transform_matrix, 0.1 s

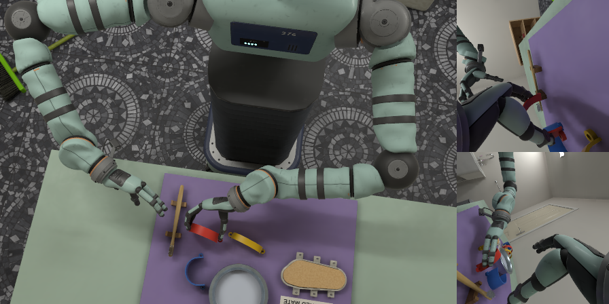R 508 -226 161, 50 50 -71, 16 75 64, 81, tips 13 -11 103, 18 89 104, 4 90 106. L 534 -97 59, 79 -19 -58, 20 98 -4, 69, tips 13 2 104, 18 -81 105, 3 -78 105. Base. Camera 642 -23 1170, -27 -4 -96, -15 99 0
right matrix: -0.852 0.159 0.498 0.508 0.433 0.748 0.502 -0.226 -0.293 0.644 -0.707 0.161; gripper: 0.081; thumb: 0.013 -0.011 0.103; index: 0.018 0.089 0.104; middle: 0.004 0.090 0.106
left matrix: -0.573 0.202 0.794 0.534 0.086 0.979 -0.187 -0.097 -0.815 -0.039 -0.578 0.059; gripper: 0.069; thumb: 0.013 0.002 0.104; index: 0.018 -0.081 0.105; middle: 0.003 -0.078 0.105
base: 0.000 0.000 0.000

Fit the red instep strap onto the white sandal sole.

right matrix: -0.852 0.159 0.498 0.508 0.433 0.749 0.501 -0.226 -0.294 0.643 -0.707 0.162; thumb: 0.013 -0.010 0.104; middle: 0.004 0.089 0.106
left matrix: -0.579 0.032 0.815 0.541 -0.020 0.998 -0.053 -0.069 -0.815 -0.047 -0.577 0.093; gripper: 0.054; thumb: 0.013 -0.016 0.105; index: 0.017 -0.068 0.106; middle: 0.003 -0.074 0.105
